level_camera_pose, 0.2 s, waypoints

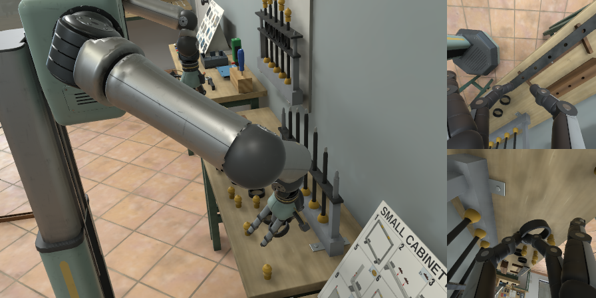R 110 746 940, 4 90 44, -88 24 -41, 0, tips 0 -8 143, 23 88 140, 0 6 146, -23 101 131. L -155 618 1473, 0 100 1, 55 0 83, 27, tips 0 24 145, 23 -102 129, 0 -22 147, -23 -102 129. Base. Camera 1618, -4 48 88, 100 8 0
R528687485504590544412524459000t500500500i500500500m500500500r500500500 L461654618500600501555500583027t500500500i500500500m500500500r500500500 B500500500

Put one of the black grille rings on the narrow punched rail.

R530680488524584548419545462000t500527483i500504497m500458467 Lr500500501
